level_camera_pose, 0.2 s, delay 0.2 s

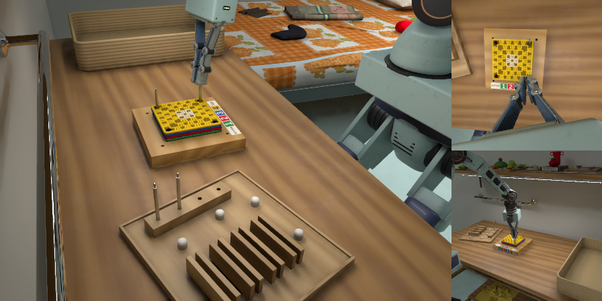R -47 342 783, -16 98 -14, -64 1 77, 4. Camera 459, 2 57 82, 100 -3 0
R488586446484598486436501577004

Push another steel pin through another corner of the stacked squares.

R488587446484598487436500577000
